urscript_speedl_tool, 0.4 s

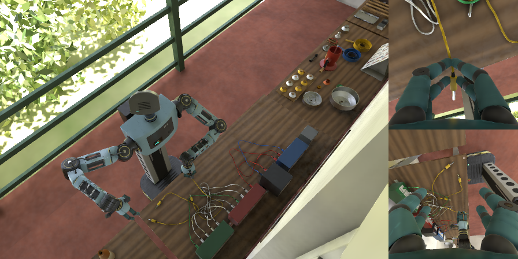R -409 1457 423, 22 96 16, -59 0 81, 89, tips 19 -52 131, 19 52 131, -19 52 131, -19 -52 131. L -112 1695 716, 0 100 -2, -93 0 -36, 0, tips 19 3 132, 19 -9 133, -19 -12 130, -19 12 131. Base. Camera 2594, -4 85 53, 100 5 0

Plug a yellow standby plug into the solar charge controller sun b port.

speedl(in_tool([0.000, 0.000, 0.000, 0.00, 0.00, 0.00]), a=5) # right
rq_move(52) # right
set_thumb([0.000, 0.000, 0.000]) # right
set_index([0.000, 0.000, 0.000]) # right
set_middle([0.000, 0.000, 0.000]) # right
set_ring([0.000, 0.000, 0.000]) # right
speedl(in_tool([-0.023, -0.022, -0.031, 0.00, -0.02, 0.08]), a=5) # left
rq_move(255) # left
set_thumb([0.000, 0.000, 0.000]) # left
set_index([0.000, 0.000, 0.000]) # left
set_middle([0.000, 0.000, 0.000]) # left
set_ring([0.000, 0.000, 0.000]) # left
set_base([0.000, 0.000, 0.000])
